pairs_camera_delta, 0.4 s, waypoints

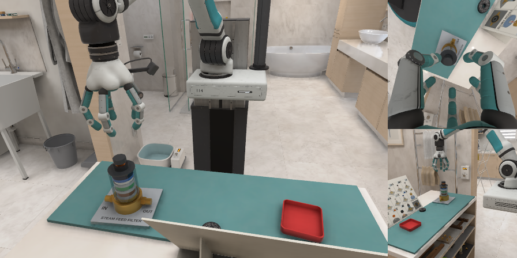R -183 -19 602, 5 89 46, -63 38 -67, 80, tips 0 -48 147, 46 -15 147, 28 39 147, -28 39 147, -46 -15 147. Base. Camera 553, -4 -89 -46

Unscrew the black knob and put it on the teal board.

position x=-14 y=-1 z=-1 rotation rx=-0.1 ry=+0.2 rz=+1.0 grip=-1 thumb thumb_x=+0 thumb_y=+0 thumb_z=+0 index index_x=+0 index_y=+0 index_z=+0 middle middle_x=+0 middle_y=+0 middle_z=+0 ring ring_x=+0 ring_y=+0 ring_z=+0 little little_x=+0 little_y=+0 little_z=+0
